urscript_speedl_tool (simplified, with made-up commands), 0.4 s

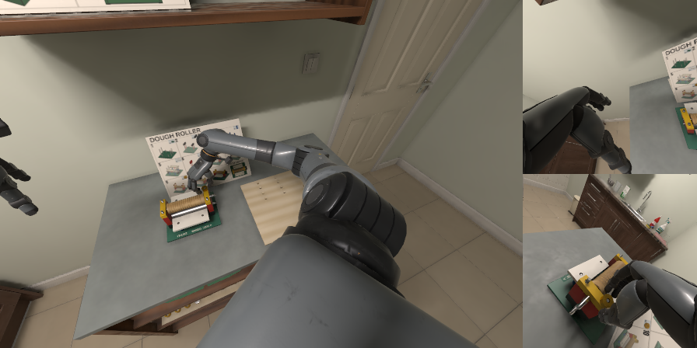R -241 580 463, -1 100 0, -80 -1 -60, 31, tips 16 23 124, 26 70 124, 6 70 125, -13 40 67. L -476 281 209, 0 100 0, 80 0 -61, 96, tips 17 13 122, 29 -106 123, 6 -107 125, -18 -107 121. Base. Head -53 47. Camera 711, 0 73 68, 100 0 0

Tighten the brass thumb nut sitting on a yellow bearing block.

right: speedl(in_tool([0.000, 0.000, 0.000, 0.00, 0.00, 0.00]), a=5)
right: rq_move(171)
right: set_thumb([0.000, 0.000, 0.000])
right: set_index([0.000, 0.000, 0.000])
right: set_middle([0.000, 0.000, 0.000])
right: set_ring([0.000, 0.000, 0.000])
left: speedl(in_tool([0.000, 0.000, 0.000, 0.00, 0.00, 0.00]), a=5)
left: rq_move(0)
left: set_thumb([0.000, 0.000, 0.000])
left: set_index([0.000, 0.000, 0.000])
left: set_middle([0.000, 0.000, 0.000])
left: set_ring([0.000, 0.000, 0.000])
set_base([0.000, 0.000, 0.000])
set_head([0.00, 0.00])
